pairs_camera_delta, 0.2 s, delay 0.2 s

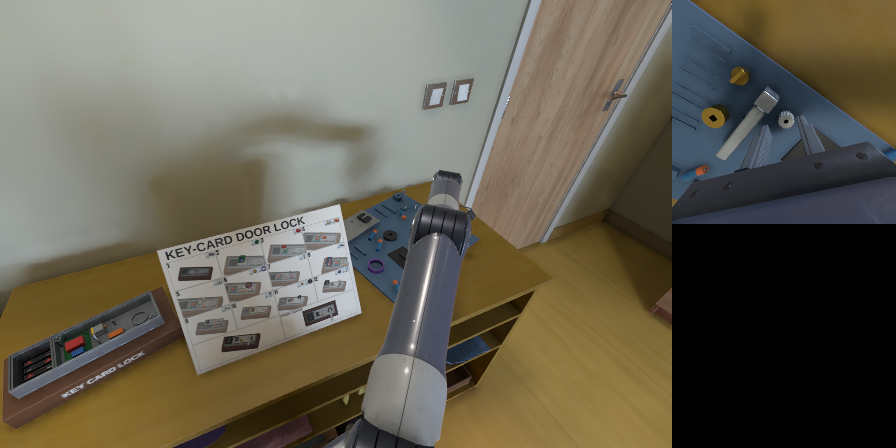R 297 65 1001, -1 77 63, -1 63 -77, 39. Base. Camera 734, 0 -77 -64

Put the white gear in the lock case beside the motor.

position x=+1 y=+11 z=+4 rotation rx=-0.1 ry=+0.4 rz=+0.3 | base forward=+0 left=+0 turn_left=+0.0
